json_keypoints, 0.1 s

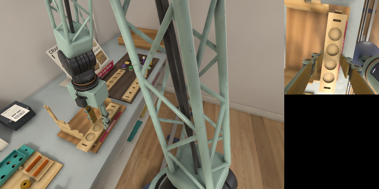R 482 79 879, 0 0 -100, -87 -50 0, 57. Base. Head -38 44. Camera 45 160 1443, 57 -44 -70, -61 -79 0
{"arm": {"points": [481.9, 78.2, 998.6, 515.4, 97.9, 878.7, 448.4, 59.5, 878.5]}, "base": [0.0, 0.0, 0.000], "head": [-0.661, 0.769]}

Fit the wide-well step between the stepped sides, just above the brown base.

{"arm": {"points": [481.8, 76.7, 991.2, 511.0, 94.9, 871.3, 452.4, 61.4, 871.0]}, "base": [0.0, -0.1, 0.000]}
